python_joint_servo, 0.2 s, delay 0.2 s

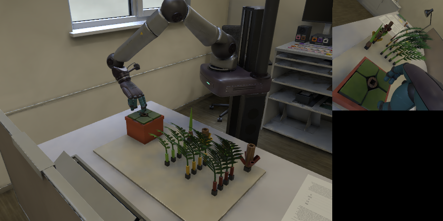R joints -25 59 -39 87 -119 -85 18, 493 88 151, 1 3 -100, -58 81 2, 47, tips 15 16 124, 24 77 126, 6 78 125, -10 40 66, -21 39 60. Torso joints 723. Base. Camera 575 1139 673, -18 -88 -45, -98 21 -1
arm.servo_j([-0.442, 1.025, -0.678, 1.519, -2.081, -1.487, 0.317])
arm.gripper.move(0.047)
arm.move_thumb(0.015, 0.016, 0.124)
arm.move_index(0.024, 0.077, 0.126)
arm.move_middle(0.006, 0.078, 0.125)
arm.move_ring(-0.010, 0.040, 0.066)
arm.move_little(-0.021, 0.039, 0.060)
torso.move(0.723)
base.move(0.000, 0.000, 0.000)

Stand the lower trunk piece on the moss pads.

arm.servo_j([-0.538, 0.860, -0.614, 1.856, -1.938, -1.366, 0.183])
arm.gripper.move(0.041)
arm.move_thumb(0.016, 0.020, 0.124)
arm.move_index(0.024, 0.074, 0.126)
arm.move_middle(0.006, 0.075, 0.125)
arm.move_ring(-0.010, 0.040, 0.065)
arm.move_little(-0.021, 0.039, 0.059)
